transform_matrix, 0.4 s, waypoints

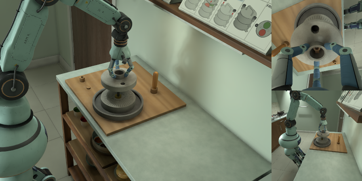R 445 -67 1044, 0 1 -100, -61 79 1, 50, tips 0 -30 146, 28 15 146, -32 18 146. Base. Camera -261 -1056 1803, 52 63 -57, 80 -60 6
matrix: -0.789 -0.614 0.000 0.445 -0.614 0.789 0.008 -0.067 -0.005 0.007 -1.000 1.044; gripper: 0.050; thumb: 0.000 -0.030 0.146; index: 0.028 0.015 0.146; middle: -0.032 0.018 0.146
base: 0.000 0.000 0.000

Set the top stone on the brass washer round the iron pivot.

matrix: -0.634 -0.774 -0.008 0.430 -0.774 0.634 0.002 -0.081 0.003 0.007 -1.000 1.030; gripper: 0.036; thumb: 0.000 -0.008 0.137; index: -0.001 0.000 0.131; middle: -0.003 0.002 0.133
